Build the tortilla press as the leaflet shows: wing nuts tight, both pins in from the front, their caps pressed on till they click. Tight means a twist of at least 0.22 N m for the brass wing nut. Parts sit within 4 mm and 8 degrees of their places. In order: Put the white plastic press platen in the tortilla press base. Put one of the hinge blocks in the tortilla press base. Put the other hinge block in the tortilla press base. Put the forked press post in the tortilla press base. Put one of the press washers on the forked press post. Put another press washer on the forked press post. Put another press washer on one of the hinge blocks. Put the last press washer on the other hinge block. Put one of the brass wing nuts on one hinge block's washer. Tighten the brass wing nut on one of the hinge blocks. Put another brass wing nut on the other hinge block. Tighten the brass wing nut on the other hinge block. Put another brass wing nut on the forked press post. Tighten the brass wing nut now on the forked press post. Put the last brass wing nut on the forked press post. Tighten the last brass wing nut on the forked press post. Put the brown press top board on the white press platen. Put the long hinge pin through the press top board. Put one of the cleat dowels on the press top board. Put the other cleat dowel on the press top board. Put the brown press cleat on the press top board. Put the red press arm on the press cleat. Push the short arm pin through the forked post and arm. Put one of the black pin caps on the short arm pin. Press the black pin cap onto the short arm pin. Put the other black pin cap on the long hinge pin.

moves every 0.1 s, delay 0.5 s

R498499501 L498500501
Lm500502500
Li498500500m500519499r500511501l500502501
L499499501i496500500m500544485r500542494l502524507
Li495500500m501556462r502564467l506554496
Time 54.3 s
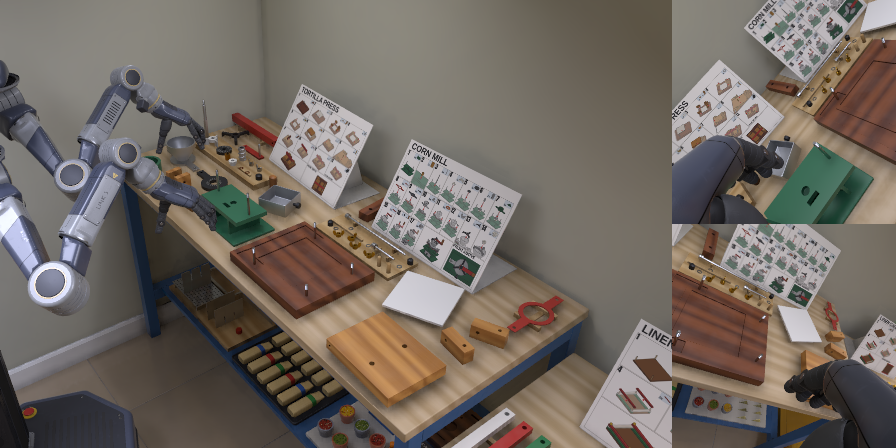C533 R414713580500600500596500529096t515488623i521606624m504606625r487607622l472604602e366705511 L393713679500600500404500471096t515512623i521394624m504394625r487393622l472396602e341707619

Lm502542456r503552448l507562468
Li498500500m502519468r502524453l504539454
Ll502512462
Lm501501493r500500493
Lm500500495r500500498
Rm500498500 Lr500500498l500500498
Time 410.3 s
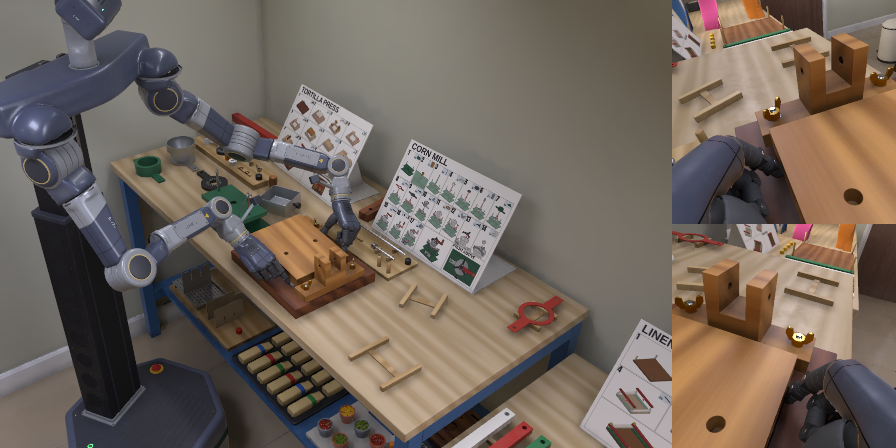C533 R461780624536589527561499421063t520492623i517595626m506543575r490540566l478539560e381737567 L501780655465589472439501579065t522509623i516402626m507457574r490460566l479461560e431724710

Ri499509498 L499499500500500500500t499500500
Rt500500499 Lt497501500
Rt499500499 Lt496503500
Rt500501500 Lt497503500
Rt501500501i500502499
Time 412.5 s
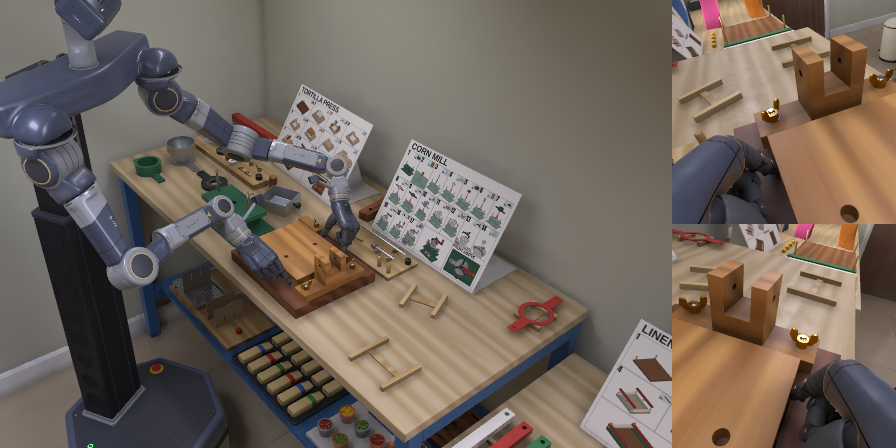C533 R462780625536589527561500420071t511487622i513602625m506543575r490540566l478539560e383736569 L499780654465589472438501579070t512512623i513396624m507457574r490460566l479461560e430725711

Lt506501500i505498500
Rt510500500i504501500 Lt506502500
Lt506502500
R501499502t511499500i504500501 Lt506502499
Rt511499500i503499501
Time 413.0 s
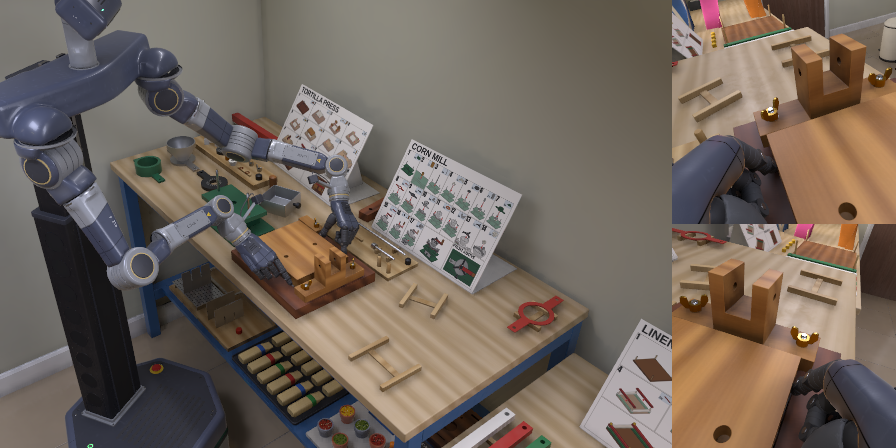C533 R462780626536589527561500420072t512488623i514608623m506543575r490540566l478539560e383736569 L499780654465589472438501579071t513512623i514394623m507457574r490460566l479461560e429725711

Rt513499500 Lt507503499i504500500
Ri504499501 Li504501501
Rt513500500i503498501
Rt514500500
Rt514500500i503498501 Lt507503499
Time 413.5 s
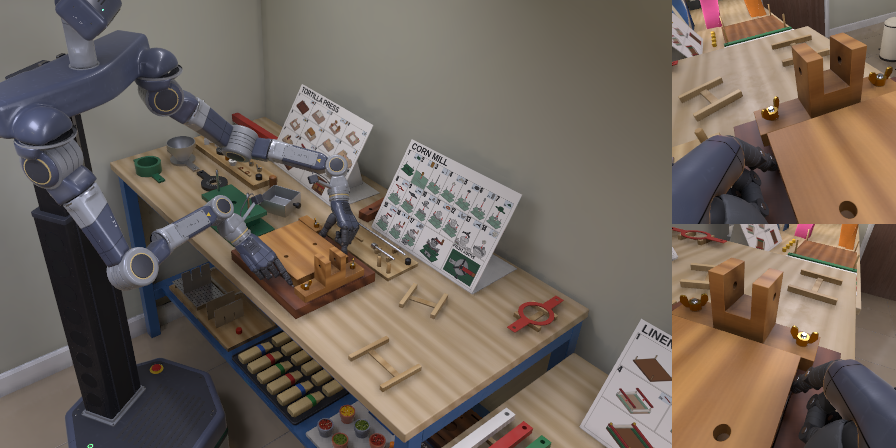C533 R462780626535589527561500421072t513488623i515608623m506543575r490540566l478539560e383736569 L499780655465590472438500579071t514511623i515393623m507457574r490460566l479461560e429725711

Rt515500500 Lt508503499i504501501
Rt514500500i503498501 Lt509503499
Rt513500500 Lt508502499
Rt512501500i503498501
Rt511501500i503497501 Lt506502499i504502501
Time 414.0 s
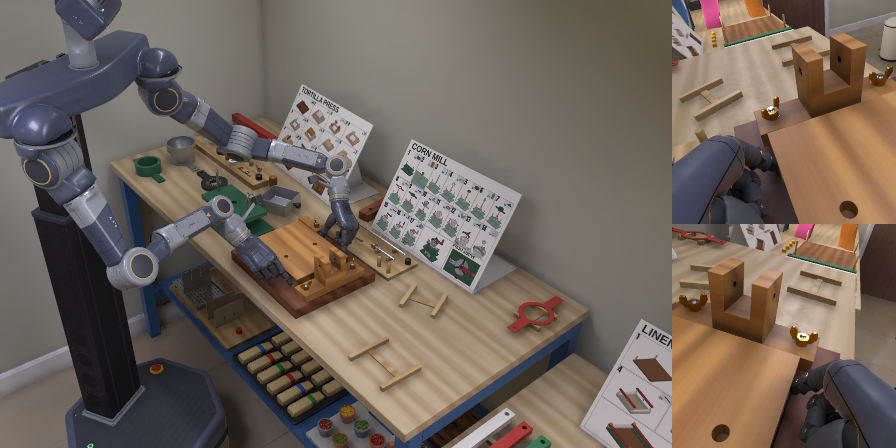C533 R462780625536590527561499421073t514487623i515607623m506543575r490540566l478539560e383736569 L499780654465590472438501579072t515512623i515394623m507457574r490460566l479461560e429725711

Rt510501500 Lt504501499
Rt507502500i503496501 Lt506502499
Rt505502500i503495502 Lt501501499
Rt506502500i503493502 Lt503501499
Rt501502500i503491503 Lt499501499
Ri503490503 Lt504501500
Rt505502501i504489504 Lt503501500i504503502
R499499504t507502501i504488503 Lt503501500
R498498505500500500500i504488503 L495499498499503501500t504501499
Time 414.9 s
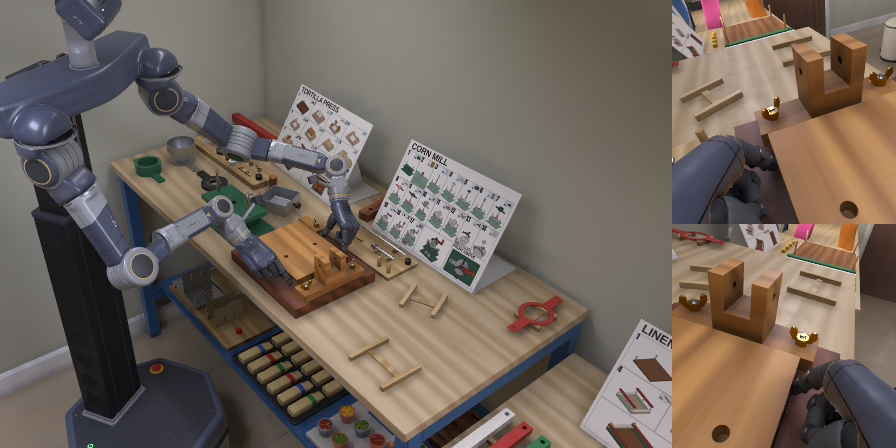C533 R462780625536589527560500420072t512488622i515607623m506543575r490540566l478539560e383736569 L499780654465589472438501579071t514511622i515394623m507457574r490460566l479461560e429725711

R498498506t505502501i504489503 Lt500501499
Rt506502501 L495500498t505501500
Rt504501501 Lt503500500
R500499504501499499500t507501501i505493502 Lt504500501
R500499504t507501500 Lt504499500i505501501
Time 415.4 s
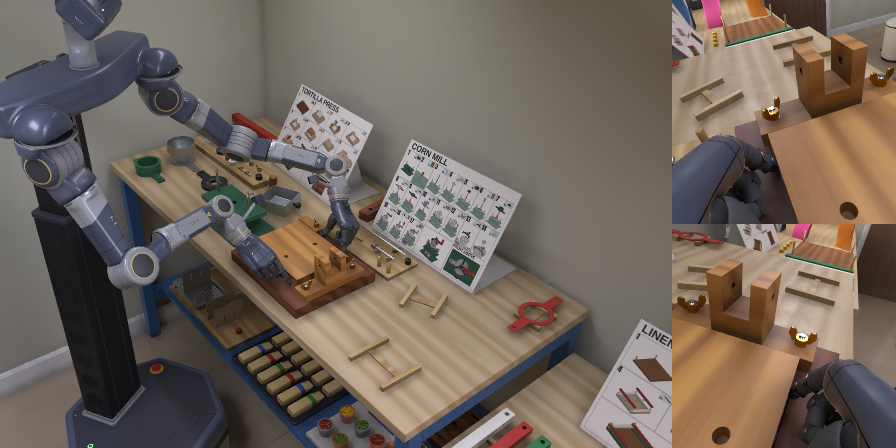C533 R462780626536590526559499419068t512488622i514599625m506543575r490540566l478539560e383736569 L499780654465589472439501579071t514511622i515395624m507457574r490460566l479461560e429725711

Lt502499500
Rt506503500i505494501 Lt504499500
Rt505503501 Lt503499500
Ri505494501 Lt504499501
Li504502501
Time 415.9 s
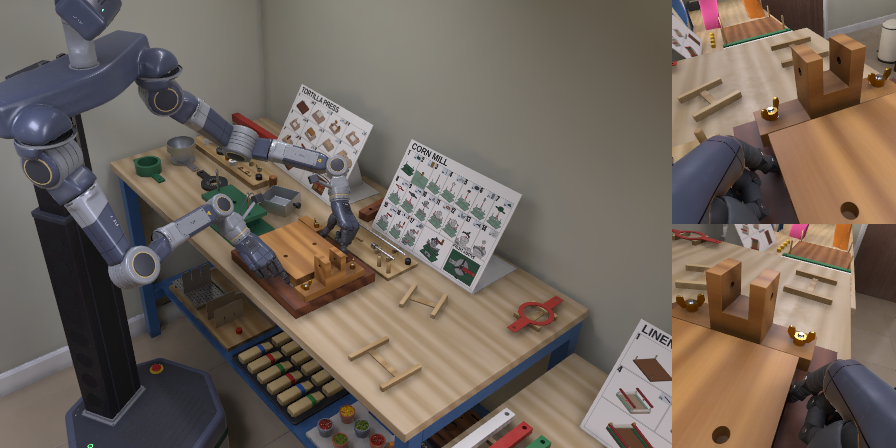C533 R461780626536590526559499419067t512489622i515598626m506543575r490540566l478539560e383736570 L499780655465589472439501579070t514511622i515395624m507457574r490460566l479461560e430725711

Rt507501500 Lt502498500
Ri504493502 Lt499498500
Lt504498500
Ri504493502 Lt503498501
Lt505499501
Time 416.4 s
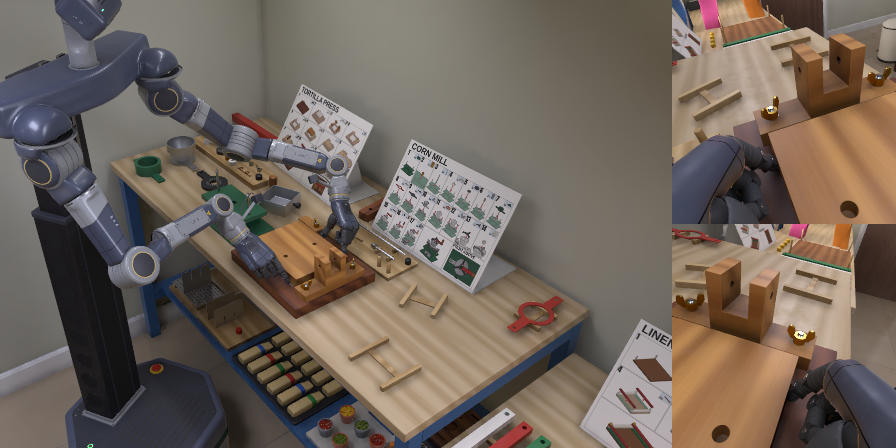C533 R461780626536590526559500419065t512491623i515599625m506543575r490540566l478539560e383736570 L499780655465589472439501579070t515510622i515394624m507457574r490460566l479461560e430725711

Lt504499501
Lt500498500
Lt504499500
Lt502499500
Lt504499501
hold
Lt500498501
Lt503499500
Lt502499500
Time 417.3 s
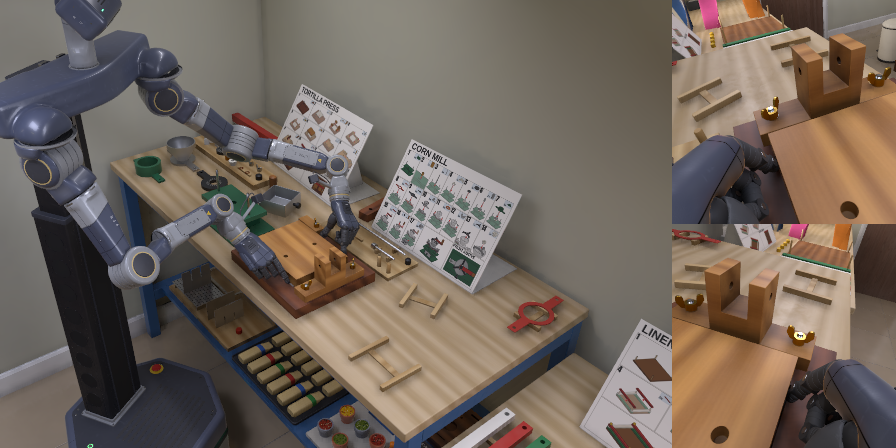C533 R461780626536590525559499419064t512491622i516597626m506543575r490540566l478539560e383736570 L499780655465589472439501579069t514509622i515395624m507457574r490460566l479461560e430725711

Lt505499500
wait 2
R501499504 L496499496
R502499502 L497499495t500499500
R500499501 L498500497t504499500
R498499500 L499500499i504500500
R497499499 L501499500t503499501
R496498499 L502499501t499498501i503499500
R495497498i501497501 L502498502t502500501i502497499
R495495497i501499500 L501495502t499503500i501496498
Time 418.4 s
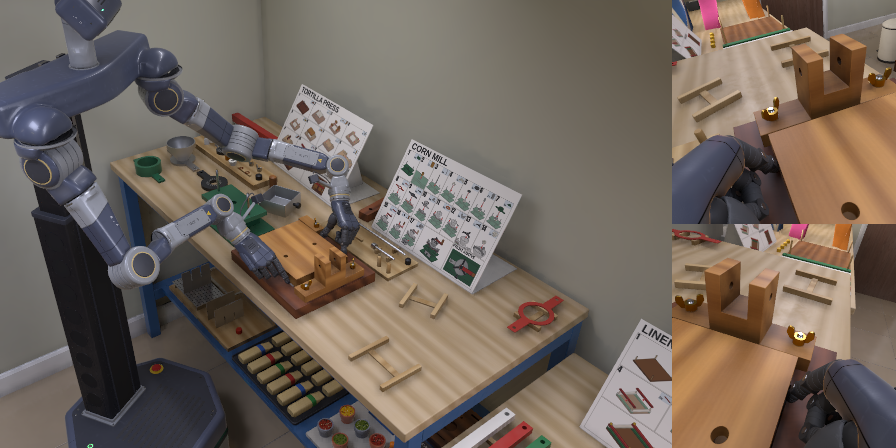C533 R461780625536590525559499419064t513491622i516597626m506543575r490540566l478539560e383736569 L500780654464589472439501579068t514510622i515396624m507457574r490460566l479461560e430725710

R495490498i498505499e502498496 L501488502i498497499
R496482498t498497501i497511497e505496496 L501481502t500504500i496497499
R498471498t497496501i497512497e507494497 L500471501t499502500
R498466499t497497500e510493499 L499466500t499501500
R498477500i499504499 L498477500
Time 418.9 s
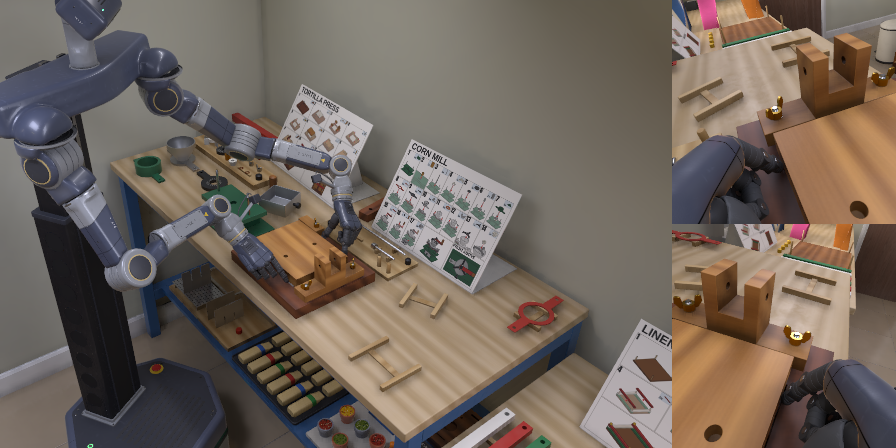C533 R460779624536589526559499420061t518492622i519592627m506543575r490540566l478539560e381737568 L501780655464589472440501580067t517508623i519397625m507457574r490460566l479461560e432723710

L498491499
L499498499
hold
R500498497t500509501i500496501 L499498499t500496501i500509502
R504490488499498502500t500517502i500489502 L499490492500497499500t500488502i500517502
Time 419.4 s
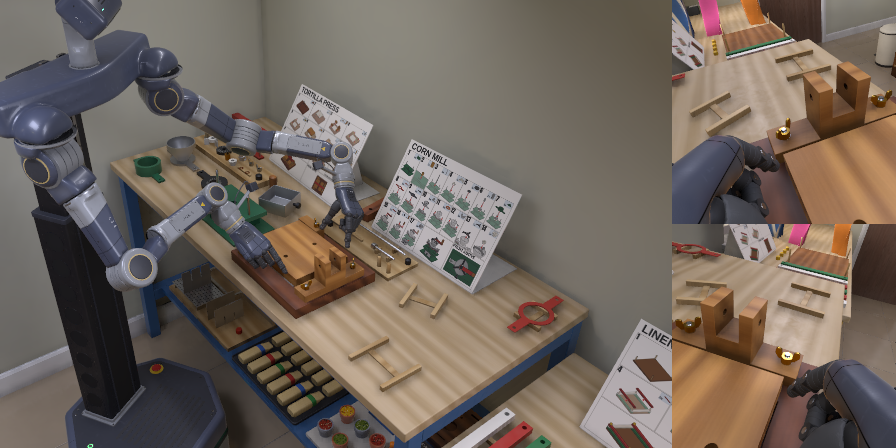C533 R459767624537589526560499420071t516488623i516605624m506543575r490540566l478539560e384735566 L502767656464589472440501580072t516513623i515394624m507457574r490460566l479461560e432721713

R509481477497495504500t500516501i500488501 L500482484501494498500i500516501
R515474466496492505500t500513500i500487500 L502477474502492498500t500487500i500511500
R518472459495490506500t499512500i499489500e508483473 L503474466502490498500t500490500i500511500
R520474455494489506500t499514500i499488500e508480472 L504477460502490498500t500490500i500512500
R519478456494490506500t500514500i500487500e506481474 L504483460502490498500t500489500i500511500
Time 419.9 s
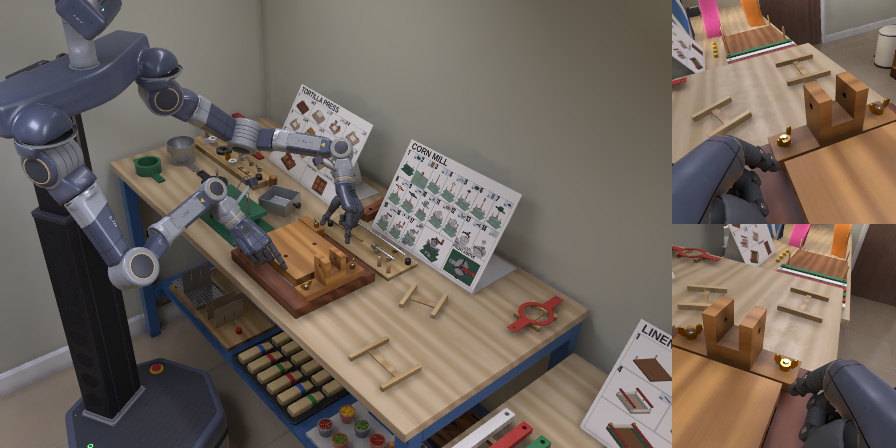C533 R459766623536590526560500420066t515493624i516603625m506543575r490540566l478539560e384734565 L502766655464589472439501580067t516510624i515399625m507457574r490460566l479461560e432721714

R514484465496493504500t500511500i500488500 L503490469502492498500t500490500i500512500e506503484
R509490476497495502500t500509500i500488500 L502493477501495498500t500491500i500505500e499518470
R507494482497496502500t500508500i500488500 L501496483500496499500t500491500i500506500e493527457
R507494483497497502500t501500500i500496500 L500499485501496500500t500491500e491525455
R507494482498496502500t501504499i501494499m500500499r500500499l501500499 L500500485501496500500t500499499i500506499l500500499e493517459
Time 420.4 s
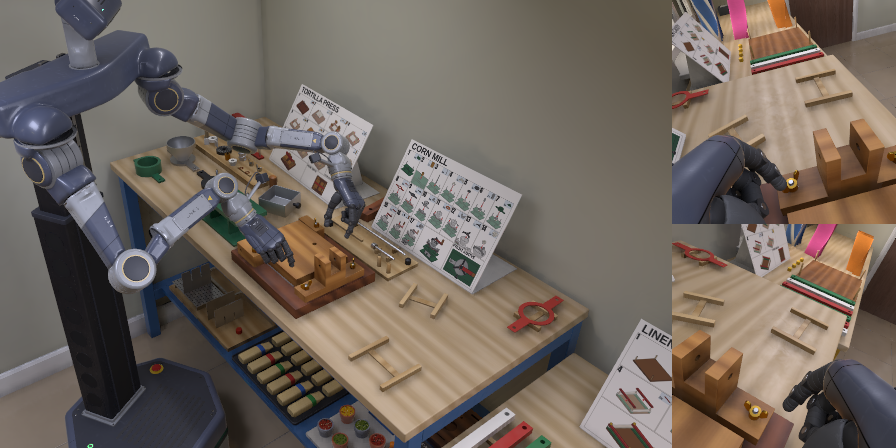C533 R468753603522595523572500431033t515515625i515583625m506543575r490540566l478539560e387726552 L505754639472591470427500569038t516492625i515421626m507457574r490460566l479461560e435719711

R511493473497494502500t500503500i500496500m500501500r500500501l501500500 L501499483501496499500t500495498i501509498m500500498r500499498l500500498e493512460
R517492461495492503500 L501498481502495499500t500498499i500502499m499500500r500499500l500499500e493509458
R521492453493491504500t500503500r500500501 L500499485502496499500t500493499i500504499m500500499r500500499l500500499e495505468
R522493450493490504500t500504499i500495499m500500499r500500499 L500500493t500490499i500506499m500500497r500500497l500499498e498501485
R522495450493490504500t500500499i500499500m500499500r500500499 Lt500489498i501509498r500500497l501500497
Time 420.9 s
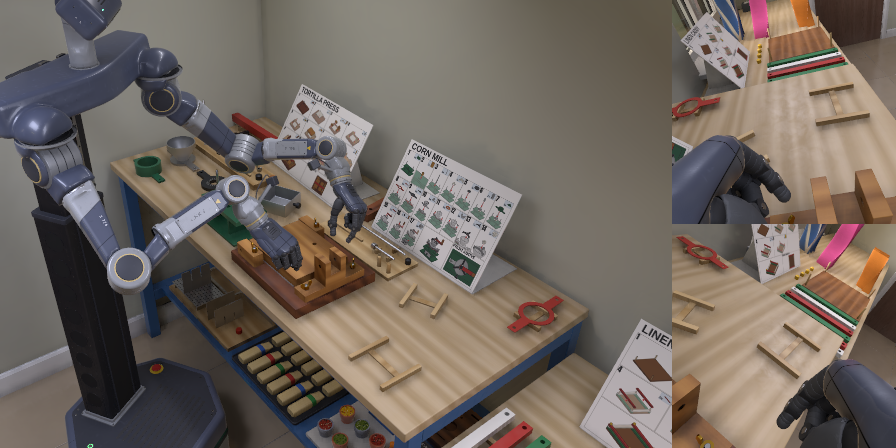C533 R474748590515597519578500438015t515526625i515568626m506543574r490540566l478539559e388721546 L506752627477592469421501561019t516478625i515431626m507457574r490460566l479461560e432730692

R521497452492490504500t499500500 L499499501t499503501i499494501m500500502r500500502l500500501
R518498458493491503500t500499501m500500501 Li499490502m500500502r500500502l500500502
R514498467494493501500 Lm500500502r500500502l500500502
R508499480496496500500 Lt500503501m500500502r500500501l500500501
R502499493
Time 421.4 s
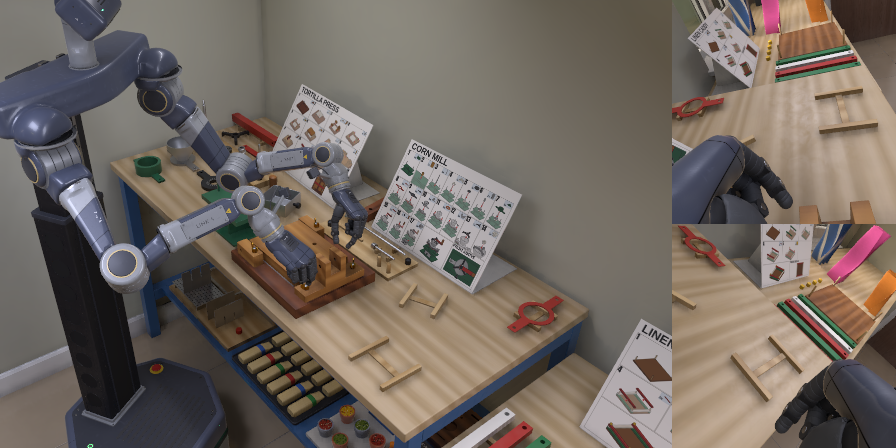C533 R484745567505599510588500452007t515531624i515562625m506544574r490540566l479539559e390711538 L507752620479593469417500556007t516470623i516440624m507457571r490459563l479460557e429733679

hold
R498499501500500500500
hold
hold
B501499503
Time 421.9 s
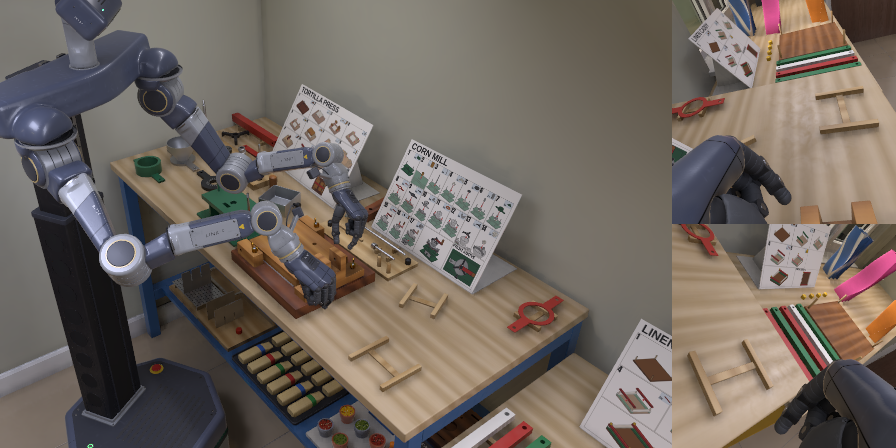C533 R492744549500600500593500463008t515531625i515562626m507543575r490540566l479539559e392706536 L507752621479593469417500556016t515475624i515432625m507457574r490460565l478461559e429733679

B502496509
B505491519
B508487528
B511483537
B513480545
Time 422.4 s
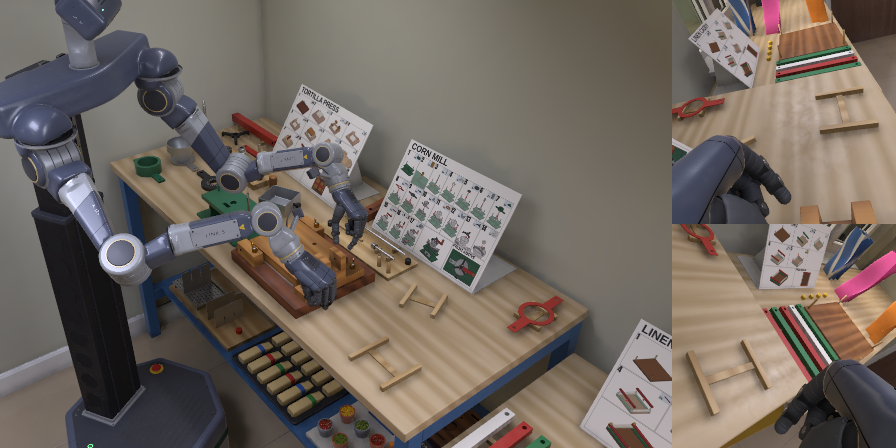C533 R492744549500600500593500463008t515531625i515562626m507543575r490540566l479539559e392706536 L507752621480593469417500556016t515475625i515432625m507457575r490460566l478461559e429733679

B515477553
B517474560
B519471566
B520469570
B522468574
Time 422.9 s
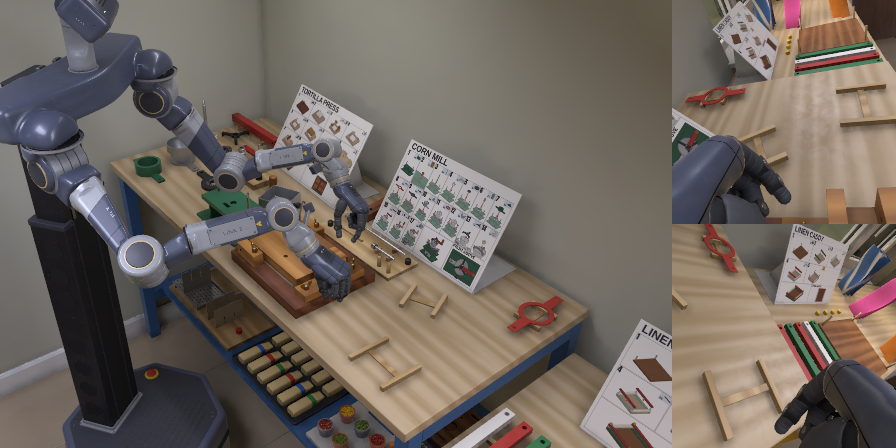C533 R504744558500600500597500474008t515531625i515562626m507543575r490540566l479539559e406706534 L510752631483593467411500546016t515475625i515432625m507457575r490460566l478461559e426733680

B523466578
B524465580
B524465581
B524465580
B523466579
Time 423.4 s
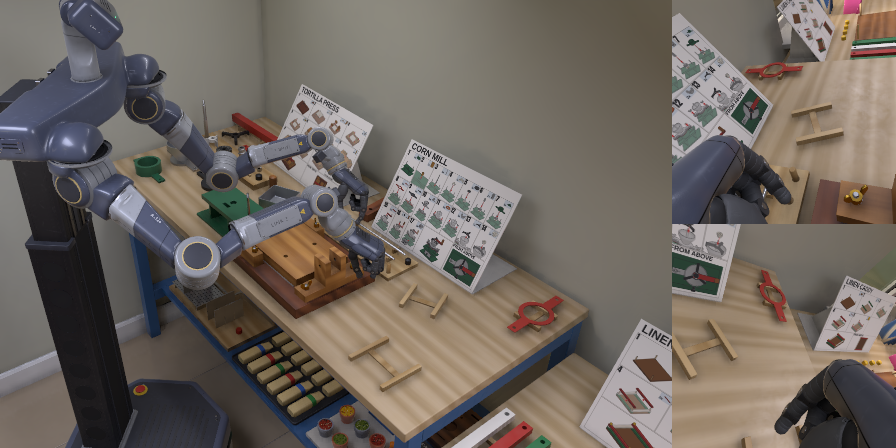C533 R524744582500600500600500500008t515531625i515562626m507543575r490540566l479539559e436706534 L512752655492593464402500522016t515475625i515432625m507457575r490460566l478461559e419733681

B522467576
B521469573
B520470568
B518473562
B516476555
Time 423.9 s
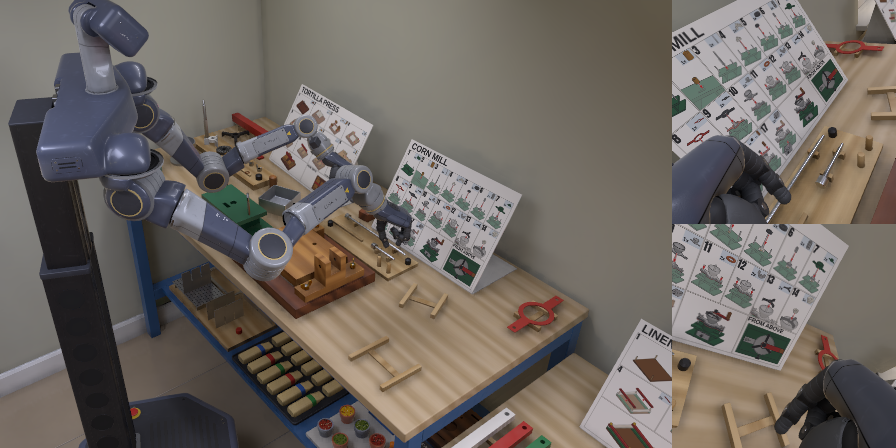C533 R540744617500600500595500530008t515531625i515562626m507543575r490540566l479539559e470706545 L507752683503593463400500492016t515475625i515432625m507457575r490460566l478461559e410733679

B514479548
B511482541
B508486532
B506490522
B504494513
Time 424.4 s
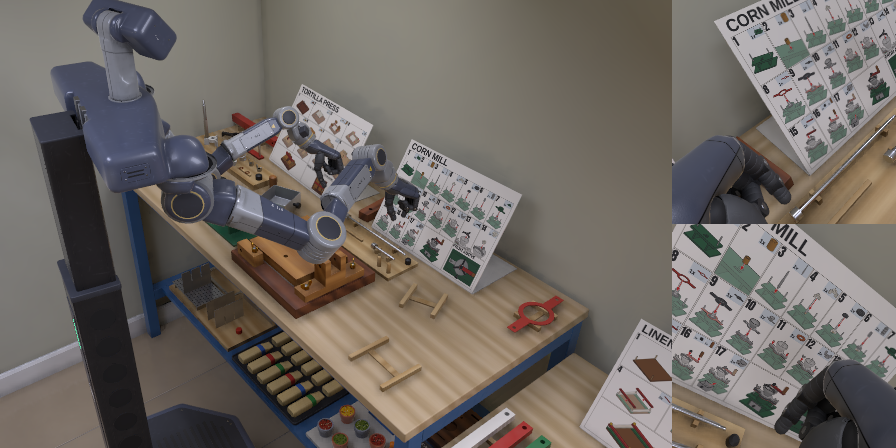C533 R545745648500600500585500553008t515531625i515562626m507543575r490540566l479539559e495706561 L497752703512593465406500467016t515475625i515432625m507457575r490460566l478461559e403733676

hold
hold
hold
hold
hold
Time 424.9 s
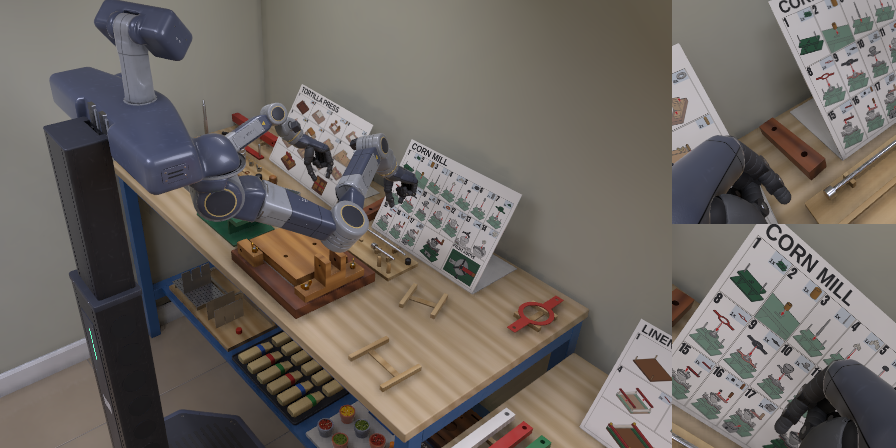C533 R545744662500600500579500562008t515531625i515562626m507543575r490540566l479539559e505706570 L490752712516593467410500457016t515475625i515432625m507457575r490460566l478461559e400733674

L500488499e508497500
L499476499e515494498
L499472499e517493498
L499477499e515493499
L499486499e509495500
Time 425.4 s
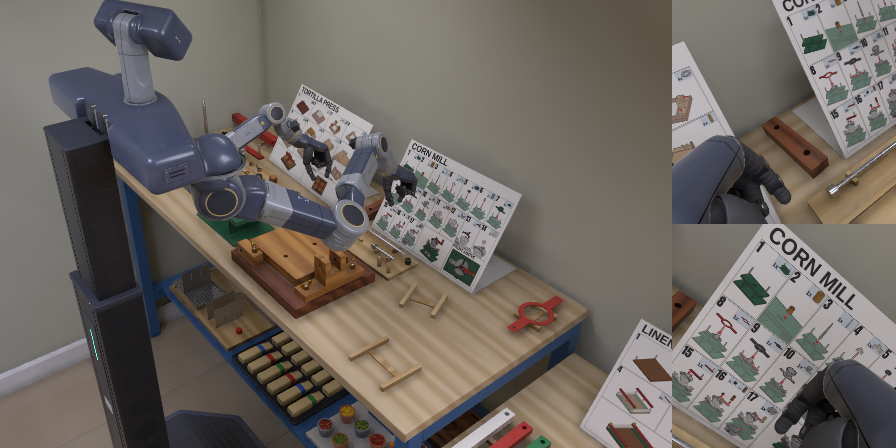C533 R544744662500600500579500562008t515531625i515562626m507543575r490540566l479539559e505706570 L490752712516593467410500457016t515475625i515432625m507457575r490460566l478461559e400733674

hold
hold
hold
hold
hold
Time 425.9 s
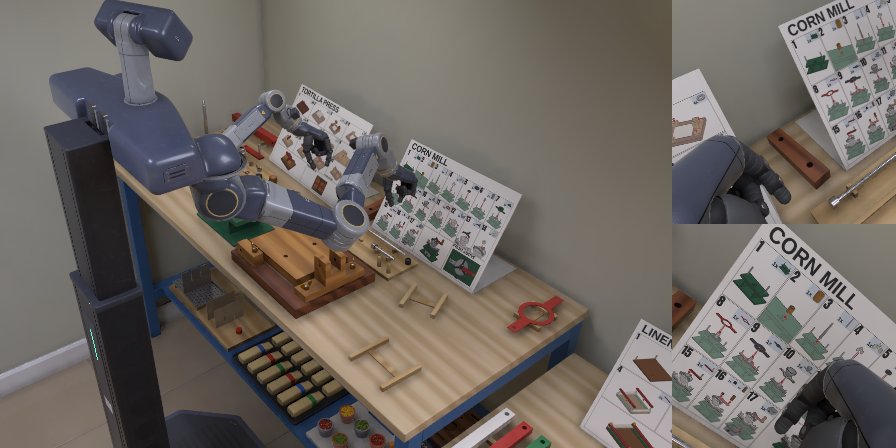C533 R544744662500600500579500562008t515531625i515562626m507543575r490540566l479539559e505706570 L490741712516593467410501457016t515475625i515432625m507457575r490460566l478461559e407730673

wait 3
L501498498501501499500
L504497496501503496500
L508495493502506494500e499499502
L512493491503508492500e497499503
L516490489504509489500e497500503
L518489486505510486500e496501502
L519486484506511484500e495501502
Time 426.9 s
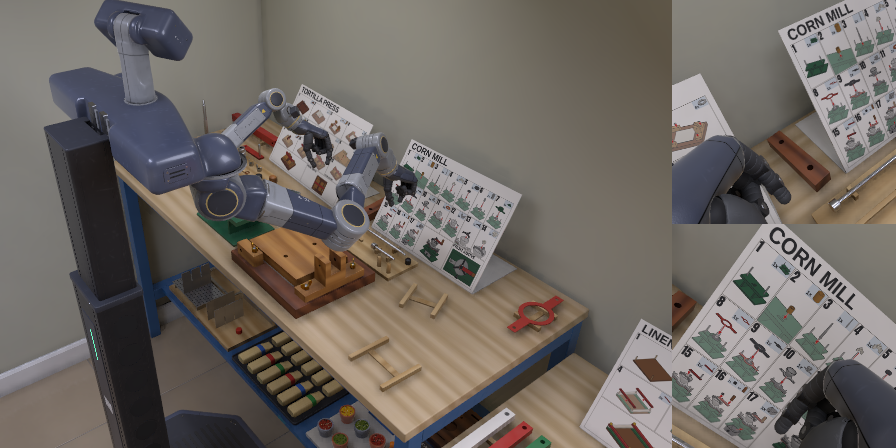C533 R544744662500600500579500562008t515531625i515562626m507543575r490540566l479539559e505706570 L491740711518593467409503459016t515475625i515432625m507457575r490460566l478461559e407730673

L520483483506511482500e495501503
L521482481505510481500e495501503
L521481481505509479500e494501503
L520479482505508478500e493501503
L518478483504505478500e493501503
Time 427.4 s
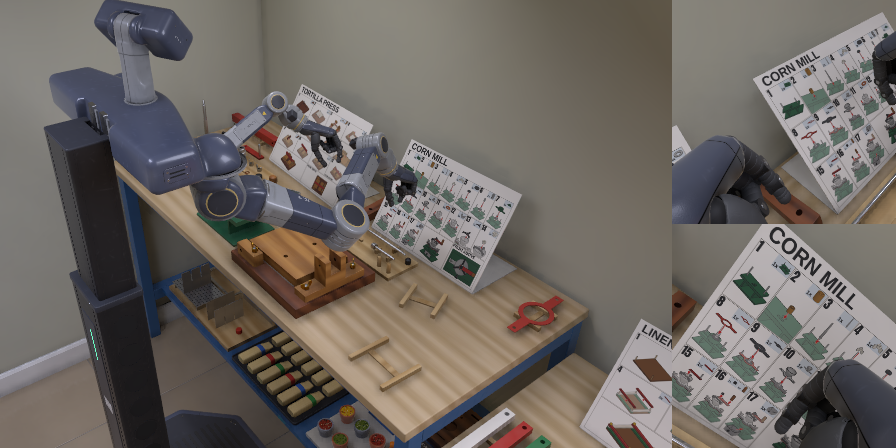C533 R545744662500600500579500562008t515531625i515562626m507543575r490540566l479539559e505706570 L501735705532590471406526477016t515475625i515432625m507457575r490460566l478461559e405731674

L516478486503502478500e492502502
L514480490502499478500e492502502
L511484495500496480500e492502502
L509488500498493483500e492501502
L508494505497490487500e493501502
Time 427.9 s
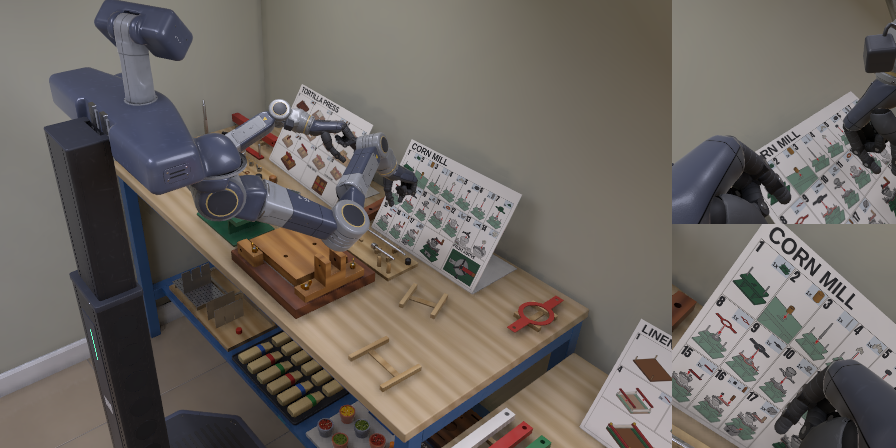C533 R545744662500600500579500562008t515531625i515562626m507543575r490540566l479539559e505706570 L514724695560575472421561495016t515475625i515432625m507457575r490460566l478461559e401732675

L506501509497488490500e493502502
L504509512496486494500e493502501
L502517514495485498500e493501501
L499525515495485502500e494501501
L497532514495486506500e495502500
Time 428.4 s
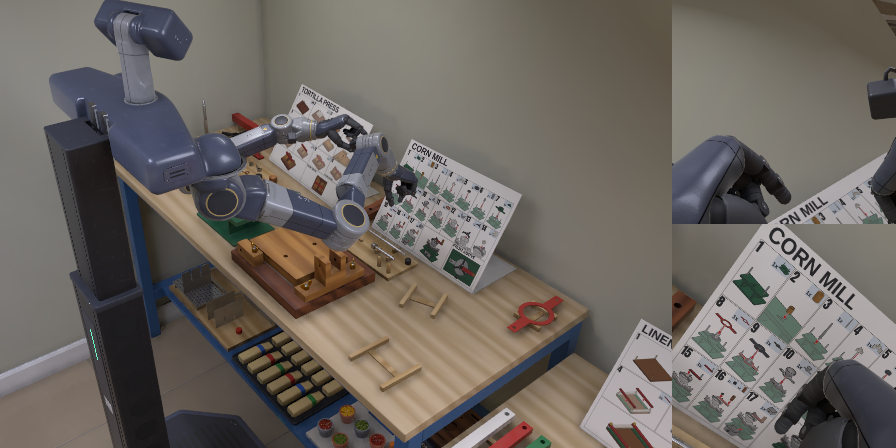C533 R544744662500600500579500562008t515531625i515562626m507543575r490540566l479539559e505706570 L521716694583551479446584489016t515475625i515432625m507457575r490460566l478461559e396733677

L495538512494487509500e495501500
L493541509494488512500
L491543506495490514500
L490543502495492514500e497501501
L489542500496494514500e498501500
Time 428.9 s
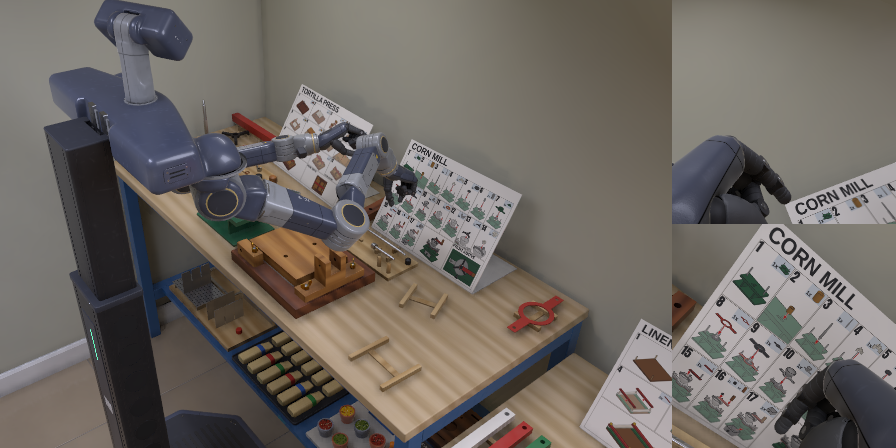C533 R544744662500600500579500562008t515531625i515562626m507543575r490540566l479539559e505706570 L522727703587550498452582469016t515475625i515432625m507457575r490460566l478461559e391734677

L488538497496496513500e498500501
L488533496496497512500e498499502
L489528494497498511500e499499502
L491521495498499509500e500499502
L493514496498499506500e500498502
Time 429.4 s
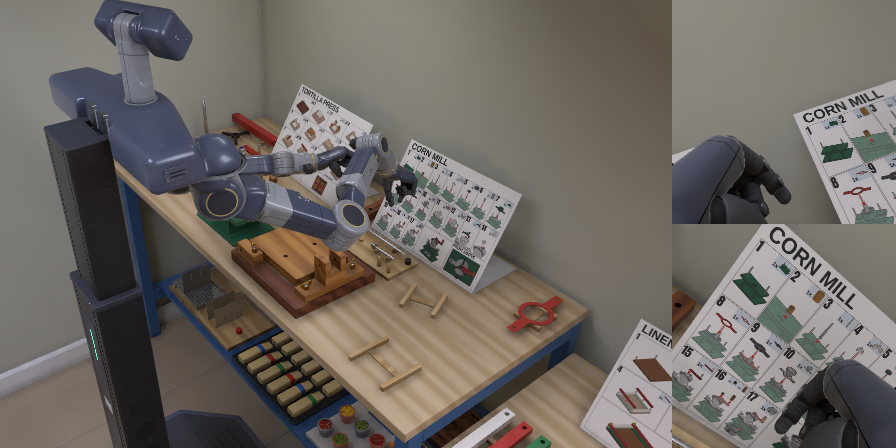C533 R544744662500600500579500562008t515531625i515562626m507543575r490540566l479539559e505706570 L518752707572570506441565452016t515475625i515432625m507457575r490460566l478461559e388735677

L495507498e501498502
L498502499500500501500e501498502
Le502499501
hold
hold
